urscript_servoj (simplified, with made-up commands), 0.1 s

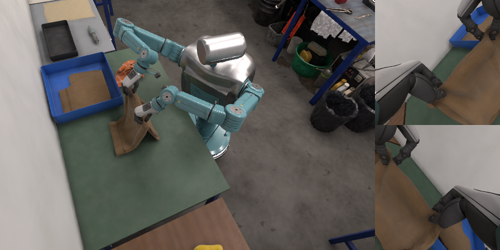R joints 145 63 -99 136 76 -96 86, 479 -269 1002, 11 -7 -99, 94 -30 12, 3, tips 16 31 125, 22 48 125, 7 50 126. L joints 129 7 -92 86 81 -60 47, 569 -113 1001, 11 -7 -99, -76 64 -13, 3, tips 16 -32 125, 21 -49 125, 8 -49 126. Torso joints 150. Base. Camera 1008 355 1977, -48 -25 -84, -57 82 8
right: servoj([2.5327, 1.0968, -1.7285, 2.3776, 1.3265, -1.6715, 1.5065])
right: rq_move(247)
right: set_thumb([0.016, 0.031, 0.125])
right: set_index([0.022, 0.048, 0.125])
right: set_middle([0.007, 0.050, 0.126])
left: servoj([2.2537, 0.1145, -1.6061, 1.5042, 1.4053, -1.0450, 0.8282])
left: rq_move(248)
left: set_thumb([0.016, -0.032, 0.125])
left: set_index([0.021, -0.049, 0.125])
left: set_middle([0.008, -0.049, 0.126])
set_torso([0.150])
set_base([0.000, 0.000, 0.0000])

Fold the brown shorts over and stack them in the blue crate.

right: servoj([2.5465, 1.0936, -1.7110, 2.3641, 1.3430, -1.6811, 1.4931])
right: rq_move(255)
right: set_thumb([0.019, 0.066, 0.110])
right: set_index([0.018, 0.026, 0.113])
right: set_middle([0.005, 0.038, 0.119])
left: servoj([2.2686, 0.1149, -1.5921, 1.4979, 1.4140, -1.0591, 0.8168])
left: rq_move(255)
left: set_thumb([0.019, -0.066, 0.109])
left: set_index([0.018, -0.027, 0.113])
left: set_middle([0.005, -0.038, 0.119])
